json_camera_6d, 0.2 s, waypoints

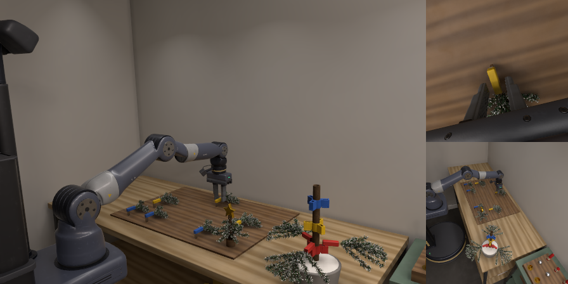R 31 254 1647, 4 98 18, -77 -9 63, 30. Base. Camera 590, -4 -98 -18
{"arm": {"position": [0.031, 0.254, 1.647], "rotation": [-0.636, 0.165, -0.754, -0.771, -0.088, 0.631], "gripper": 0.030}, "base": [0.000, 0.000, 0.000]}

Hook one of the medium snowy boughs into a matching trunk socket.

{"arm": {"position": [0.031, 0.257, 1.648], "rotation": [-0.636, 0.166, -0.754, -0.771, -0.088, 0.631], "gripper": 0.030}, "base": [0.000, 0.000, 0.000]}
